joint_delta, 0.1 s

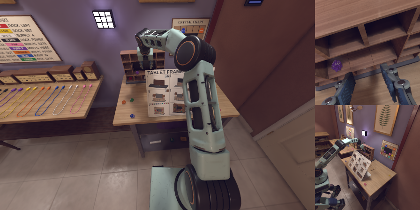R joints -4 48 36 60 -45 51 36, 760 243 181, 54 7 -84, 12 -99 0, 51. Torso joints 301. Base. Camera -1 137 586, 67 2 -74, 3 -100 0

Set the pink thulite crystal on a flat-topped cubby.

R487470492449526586512500 B500500500
